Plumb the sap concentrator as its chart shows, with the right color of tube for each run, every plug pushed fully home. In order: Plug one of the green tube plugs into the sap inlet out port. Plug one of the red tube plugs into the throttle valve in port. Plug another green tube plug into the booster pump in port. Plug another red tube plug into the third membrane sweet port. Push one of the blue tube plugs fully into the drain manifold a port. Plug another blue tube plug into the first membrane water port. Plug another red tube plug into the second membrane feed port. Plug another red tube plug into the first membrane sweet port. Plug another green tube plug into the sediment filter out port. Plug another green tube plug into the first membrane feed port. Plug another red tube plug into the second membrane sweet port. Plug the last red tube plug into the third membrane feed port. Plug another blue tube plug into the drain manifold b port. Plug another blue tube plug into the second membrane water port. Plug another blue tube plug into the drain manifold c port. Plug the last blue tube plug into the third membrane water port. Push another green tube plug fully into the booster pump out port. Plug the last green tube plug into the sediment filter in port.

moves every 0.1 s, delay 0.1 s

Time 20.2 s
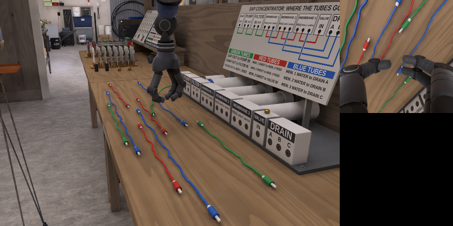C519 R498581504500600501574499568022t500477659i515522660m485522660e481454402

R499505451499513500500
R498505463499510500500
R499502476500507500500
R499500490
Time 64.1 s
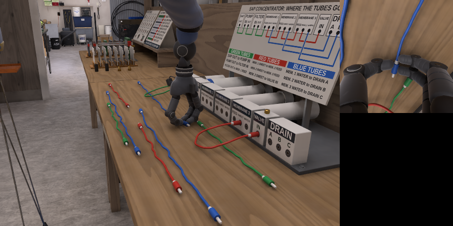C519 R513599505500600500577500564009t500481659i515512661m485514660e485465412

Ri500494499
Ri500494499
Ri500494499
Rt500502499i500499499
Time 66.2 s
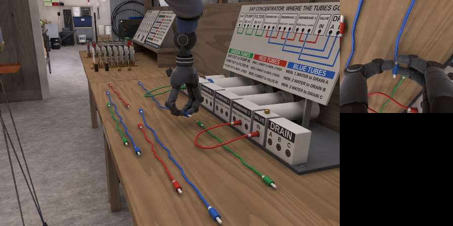C519 R514589503500600500575500566003t500485658i515508661m485513659e483461407

R519479464500486500500e488489476
R522483459500482500500e487491475
R524491456500479500500e488495477
R525495457500478500500e488496480
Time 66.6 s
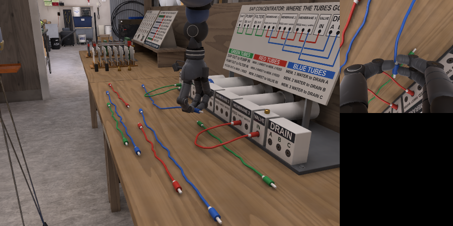C519 R524582487500600501557500582003t500485658i515508661m485513659e477457395

R525497457499478500500
R524498457499477500500
R523499457500477499500
R524498456500478499500
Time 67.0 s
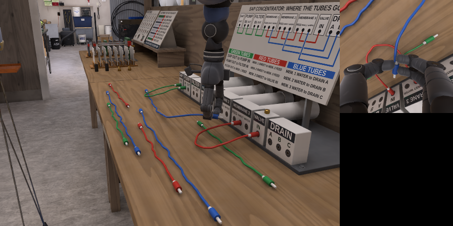C519 R535581468499600500526500597003t500485658i515508661m485513659e472456387

R524499456500478500500
R525500457500478500500e496498495
R526502459501478500500
R527510468501478500500
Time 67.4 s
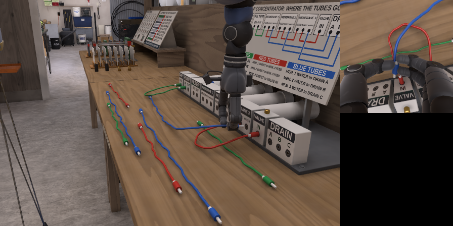C519 R547582448498600501492498600003t500485658i515508661m485513659e469455384

R525518479501479500500
R519519492501484500500t500514492i500486491m500488494
R511515500500490499500t500512494i500488493m500489496
R503507502500495499500t500511495m500490496
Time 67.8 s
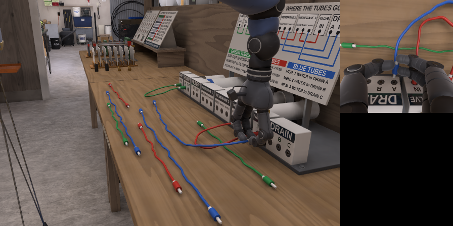C519 R557590440496600503465496594003t500485658i515508661m485513660e473458389

hold
hold
R499497500t500508495i500490494m500493496
Rt500506497i500492496m500495497
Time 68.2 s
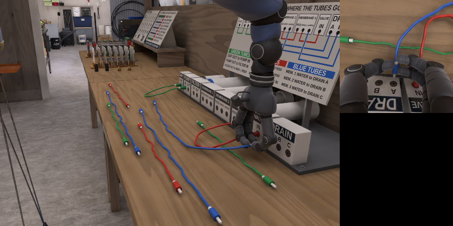C519 R558591440497600503463496593004t500485659i515509662m485513660e473458389

Rt500504498i500494497m500497498
hold
Rt500504498
hold
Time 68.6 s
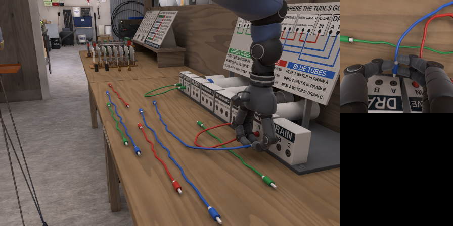C519 R558591440497600503463496593005t500484659i515509663m485513660e473458390

hold
hold
R504496502500501497500
R508495504501502495500
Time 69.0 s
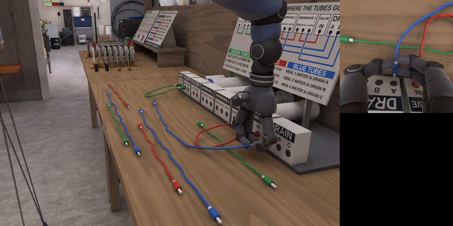C519 R558591440497600503463496593005t500484659i515509663m485513660e473458389

R507495504
R506497503
R507498503
R506498503
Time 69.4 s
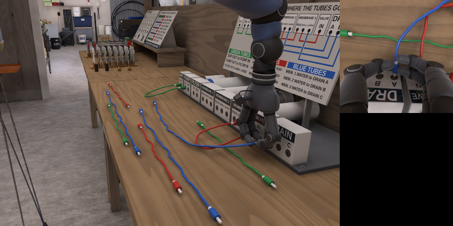C519 R562590442501600504464497593005t500484659i515509663m485513660e474458390

R507497503e508500512
R509498504e509499515
R510497504
R510497505
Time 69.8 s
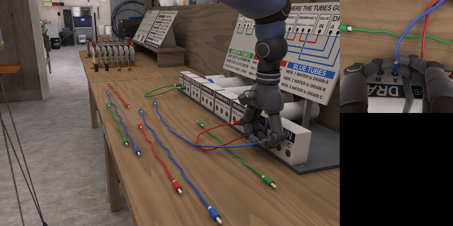C519 R565590443501600504464497593005t500484659i515510663m485513660e476458394

R507498503
R506498503
R504499502t500506497i500492496m500495499
R501499501
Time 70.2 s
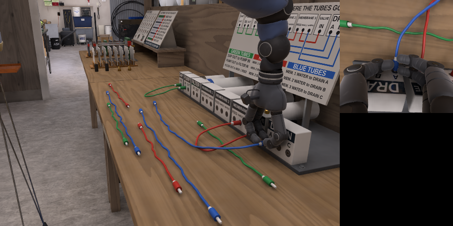C519 R566590443501600504463497593005t500484659i515509662m485513660e476458394

R498499500
R496499500t500507496i500491495m500495497
R496499500
Rt500509495i500491495m500494497
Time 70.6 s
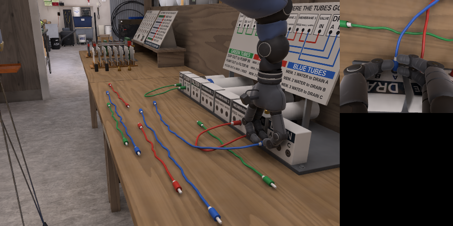C519 R566590443502600504464497593005t500483659i515509662m485512660e476458393

R497499500
Rt500510495i500490495
hold
Rt500506496i500496496m500497498
R497499500500499500500t500499498i500505497m500504499
